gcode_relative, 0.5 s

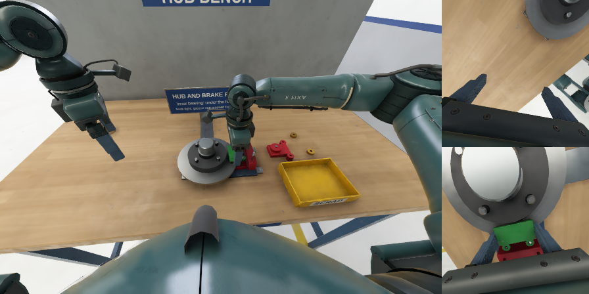R 427 -82 51, 1 0 -100, 100 1 1, 70. L 391 229 168, 0 0 -100, -87 -50 0, 110. Base. Head -5 46. Camera 110 -7 412, 69 -6 -72, -9 -100 0

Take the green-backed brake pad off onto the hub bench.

T1 G91 G1 X0.1 Y0.3 Z43.5 A0.0 B0.0 C0.0 S58.4
